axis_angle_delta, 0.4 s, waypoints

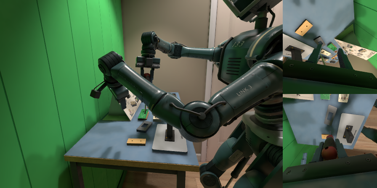R 483 5 252, 6 17 -98, -93 -34 -12, 32. L 572 140 196, 13 -60 -79, 65 -55 52, 48. Base. Camera 349 712 381, 22 -94 -25, -98 -21 -4

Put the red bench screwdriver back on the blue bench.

right position: 9.7 -1.4 -1.5; rotation: 0.31 -0.15 -0.94 25.2; gripper: 2.7
left position: 1.7 -6.5 4.4; rotation: -0.13 0.70 0.70 29.7
base: 0.0 0.0 0.0
